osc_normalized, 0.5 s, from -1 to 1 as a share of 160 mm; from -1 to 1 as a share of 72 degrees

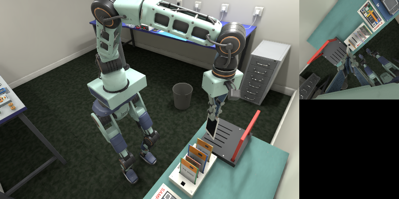R 573 60 270, 0 0 -100, -44 -90 0, 1. Base. Camera 733 -361 746, -57 47 -67, 71 70 -10

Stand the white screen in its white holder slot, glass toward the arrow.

[0.012, -0.076, 0.033, 0.001, -0.001, -0.764, 1.00, 0.000, 0.000, 0.000]
